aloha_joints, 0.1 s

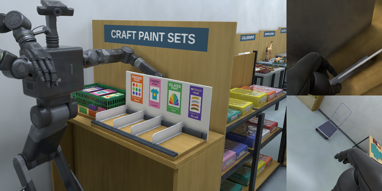R joints 4 122 19 119 106 -62 39, 382 -326 405, 0 0 -100, 100 0 0, 96, tips 15 -12 123, 21 106 124, 4 106 125, -13 107 122, -28 104 102. L joints 19 91 -44 94 104 -67 -99, 284 539 46, 4 40 -92, 11 91 40, 8, tips 15 -30 124, 15 -63 126, 6 -43 74, -10 -40 66, -22 -40 59. Torso joints 375. Base. Camera 1221 -883 613, -57 78 -26, 81 59 2
[0.339, 1.588, -0.765, 1.636, 1.814, -1.171, -1.733, 0.08, 0.015, -0.030, 0.124, 0.015, -0.063, 0.126, 0.006, -0.043, 0.074, -0.010, -0.040, 0.066, -0.022, -0.040, 0.059, 0.065, 2.135, 0.323, 2.071, 1.859, -1.074, 0.683, 1.00, 0.015, -0.012, 0.123, 0.021, 0.106, 0.124, 0.004, 0.106, 0.125, -0.013, 0.107, 0.122, -0.028, 0.104, 0.102, 0.375, 0.000, 0.000, 0.000]

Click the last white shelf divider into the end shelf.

[0.335, 1.586, -0.768, 1.634, 1.811, -1.164, -1.735, 0.08, 0.015, -0.030, 0.124, 0.015, -0.063, 0.126, 0.006, -0.044, 0.074, -0.010, -0.040, 0.066, -0.021, -0.040, 0.059, 0.066, 2.135, 0.323, 2.071, 1.859, -1.074, 0.683, 1.00, 0.015, -0.012, 0.123, 0.021, 0.106, 0.124, 0.004, 0.106, 0.125, -0.013, 0.107, 0.122, -0.028, 0.104, 0.102, 0.375, 0.000, 0.000, 0.000]
